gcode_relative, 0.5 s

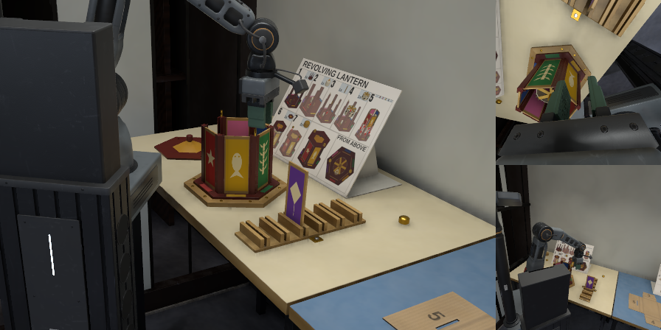R 113 -359 1030, 0 0 -100, -97 24 0, 30. Base. Camera -1200 -533 1449, 92 14 -37, 16 -99 2

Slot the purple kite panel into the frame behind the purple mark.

G91 G1 X-69.4 Y-76.8 Z-4.5 A0.0 B-0.6 C-29.6 S29.9
